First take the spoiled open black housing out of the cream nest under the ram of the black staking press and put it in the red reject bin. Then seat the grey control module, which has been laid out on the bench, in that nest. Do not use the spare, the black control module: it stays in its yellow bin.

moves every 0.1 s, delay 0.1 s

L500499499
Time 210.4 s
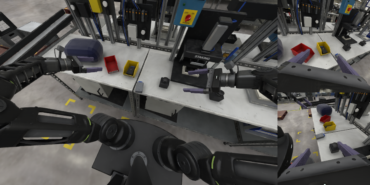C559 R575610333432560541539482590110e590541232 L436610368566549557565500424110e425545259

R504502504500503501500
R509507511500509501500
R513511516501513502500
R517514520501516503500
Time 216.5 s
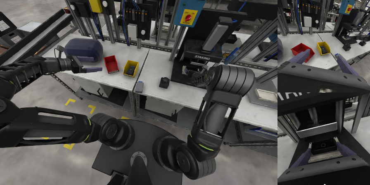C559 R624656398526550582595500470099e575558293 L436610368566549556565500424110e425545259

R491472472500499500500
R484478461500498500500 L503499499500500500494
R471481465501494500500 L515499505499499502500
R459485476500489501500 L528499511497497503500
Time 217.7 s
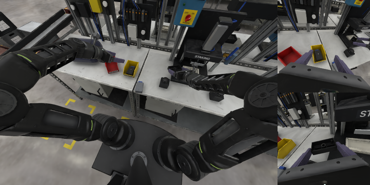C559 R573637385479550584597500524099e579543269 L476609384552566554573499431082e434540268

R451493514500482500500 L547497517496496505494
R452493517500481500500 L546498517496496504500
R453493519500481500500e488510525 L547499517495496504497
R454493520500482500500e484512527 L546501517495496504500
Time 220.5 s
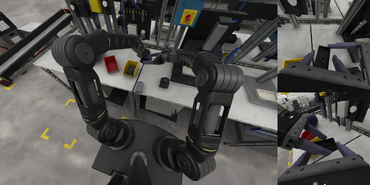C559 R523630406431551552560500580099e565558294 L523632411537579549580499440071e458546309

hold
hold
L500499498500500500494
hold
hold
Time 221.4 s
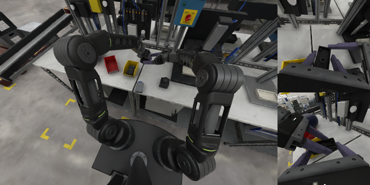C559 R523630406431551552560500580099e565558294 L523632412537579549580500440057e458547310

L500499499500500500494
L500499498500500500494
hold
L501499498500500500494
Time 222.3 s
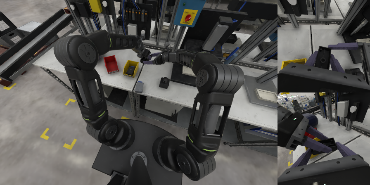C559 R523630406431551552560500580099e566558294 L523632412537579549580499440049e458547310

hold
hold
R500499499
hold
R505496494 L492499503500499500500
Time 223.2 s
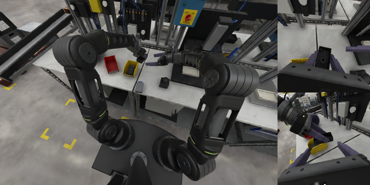C559 R528629395429552547554499584110e569553289 L509633417532579552586499448049e458546308

R497525450497484495500 L450506503501483501500e509493488
R496528450497483495500 L450506502500482500500e512494490
R495528450497482495500 L450506502500482500500e515495493
R493530452498483495500 L450506502500482501500e517497496
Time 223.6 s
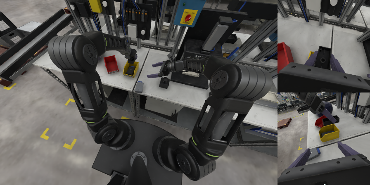C559 R527641373424559526532499595110e571552287 L487637418518579559596499473049e462543304

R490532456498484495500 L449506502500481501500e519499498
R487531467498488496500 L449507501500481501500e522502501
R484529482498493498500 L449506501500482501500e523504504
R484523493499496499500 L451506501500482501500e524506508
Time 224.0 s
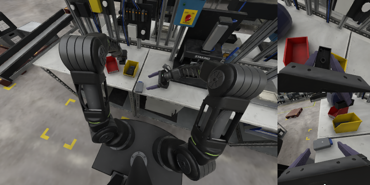C559 R521655360424564511515500599110e569554290 L464640419500579561600499501049e470543304

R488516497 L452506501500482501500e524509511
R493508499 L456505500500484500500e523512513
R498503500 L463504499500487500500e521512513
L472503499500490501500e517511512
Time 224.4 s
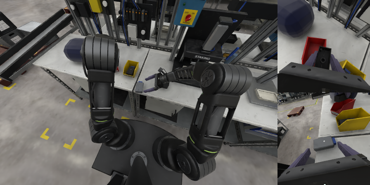C559 R517660359424564510513500599110e568556292 L445642419485579559597499525049e480547309

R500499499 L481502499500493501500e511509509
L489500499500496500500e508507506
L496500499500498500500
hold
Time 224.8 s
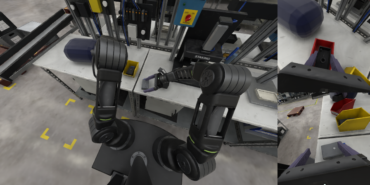C559 R517660359424564510513500599110e568556292 L439643420481579558595500532049e483550311

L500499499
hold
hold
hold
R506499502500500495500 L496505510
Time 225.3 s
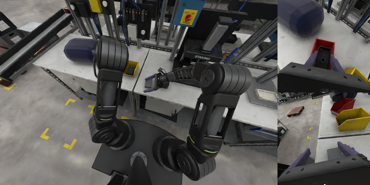C559 R517660359424564510513500599110e568556292 L439643420480579558595500532049e483550311

R512499506499500491500 L491513521
R515499509498500488500 L491524519501499500500
R517499510498500485500 L495532512
R519498510498500484500 L498533506
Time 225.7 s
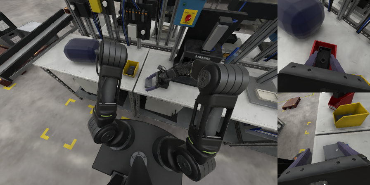C559 R524659363437577508513500599110e562554291 L436654427480579558594500533049e480557321

R520497510498500485500 L499532502
R519497510498500486500 L500527500
R517498510498500486500 L501519499
R514498507499500488500 L501509498
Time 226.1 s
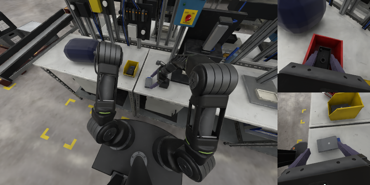C559 R532659368455589505513500599110e555555291 L436666429480579558594500533049e475561326

R512498505499500491500 L500502498
R509498504499500493500
R506499503500500495500
R503499500
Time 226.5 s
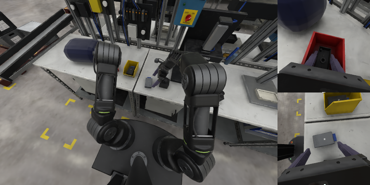C559 R536658371466594505513500599110e551556292 L435667428480579558594500533049e475562326

hold
hold
hold
R499507500 L501499499500500500510
R497514500 L501499499500500500507
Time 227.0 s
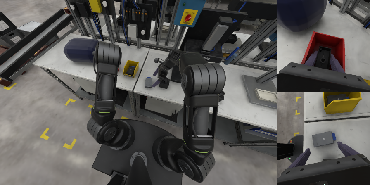C559 R536658371466594505513500599110e551556293 L435667428480579558594500533049e475562326

R496514500
R496512499
R497511499
R497508499
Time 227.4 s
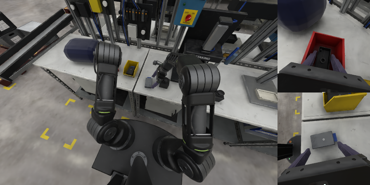C559 R534665371466594504513500599110e550559295 L436667429480579558594500533056e475562326

R499504499
R500501499
hold
R501499499500500500494
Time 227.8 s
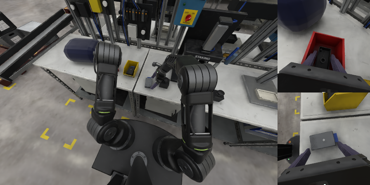C559 R533667371466594505513500599110e550559295 L436667429480579558594500533056e475562326

hold
hold
hold
R500499498500500500494
R500499498500500500494
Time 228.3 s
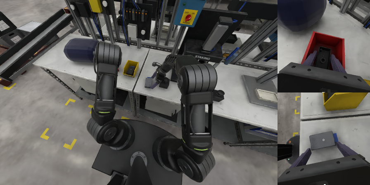C559 R534667371466594504513500599101e550559295 L436667429480579558594500533056e475562326

R500499499500500500494
R501499499500500500494
hold
hold
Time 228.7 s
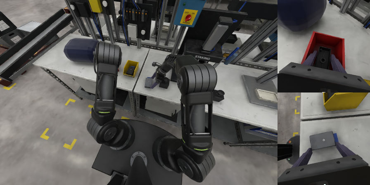C559 R534667371466594504513500599096e550559295 L436667429480579558594500533056e475562326

R500499499500500500494 L501496498
L501484497
L501470495500500500540
L502460492500500500540
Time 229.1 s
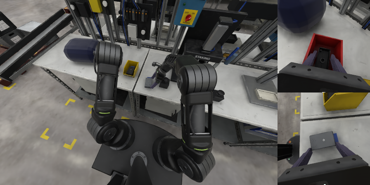C559 R533667371466594504513500599095e550559295 L436660428480579558594500533056e478559323

L503457488500500500540
L505462476500500500540
L507471463500500500540
L507476458500500501534e514479463
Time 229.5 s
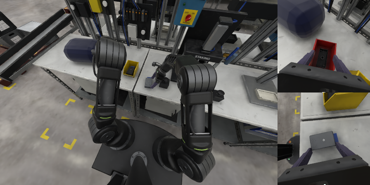C559 R533667371466594504513500599095e550559295 L438644418481579559595499533085e482549310

L507479459e517484464
L506483466
L503488475
L501493487
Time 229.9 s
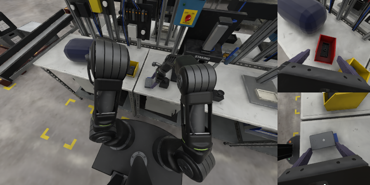C559 R533667371466594504513500599095e550560296 L440637403480578559595500532110e486543296

L501498495
hold
L500499499
hold
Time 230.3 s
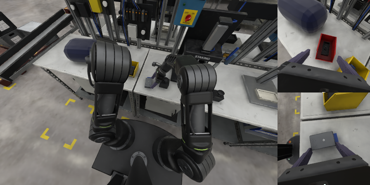C559 R533667371466594504513500599095e550560296 L440637402480579558595500533110e487543295

hold
R495489496500503500500e493494493
R488480494500507500500
R478484490500512500500
R472493487500516500500
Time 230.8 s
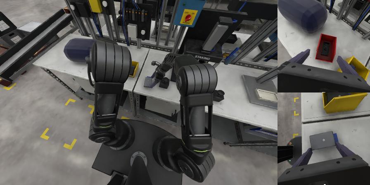C559 R530662370467594507521500598095e546555290 L440637402480579558595500533110e487543295

R471499487500516500500 L501499499
R473503488500515501500
R483510492500510500500
R492515495500505500500
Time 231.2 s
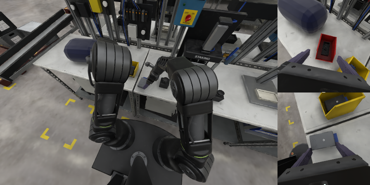C559 R517663365469594515543500590095e539552284 L440637402480579558595500533110e487543296

R497511497
hold
hold
R501499499500500500515
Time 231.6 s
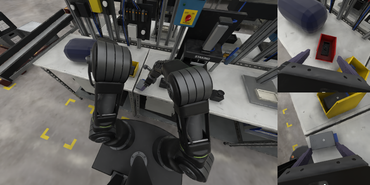C559 R516667364470594515546500589095e538553285 L440637402480579558595500533110e487543295

hold
hold
hold
hold
hold
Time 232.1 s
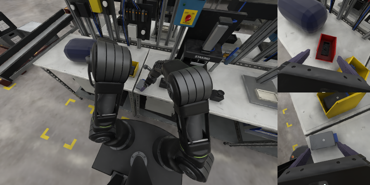C559 R516667364470594515546500589110e538553285 L440637402480579558595500533110e487543295

R501498498501500501500
R503492497502500503500
R505487497503500506500
R504489497505500510500
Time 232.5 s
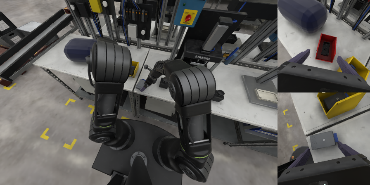C559 R517665364467593517546500589110e542550283 L440637402480579558595500533110e487543295

R503494497507500513500
R503496498507500514500
R503495498507500515500
R503495498507501514500
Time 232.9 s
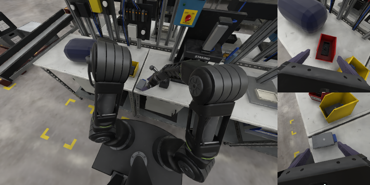C559 R518662363449582526546500589110e559548284 L440637402480579558595500533110e487543295

R503495497507501513500
R502495498506500511500
R502496499505500509500e514505503
R501497498504500506500
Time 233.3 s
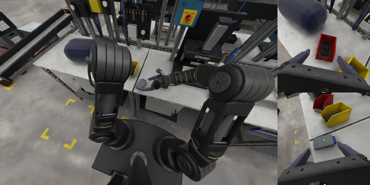C559 R519660363436569534547500588110e569550284 L440637402480579558595500533110e487543295

R501498498503500504500
hold
hold
hold
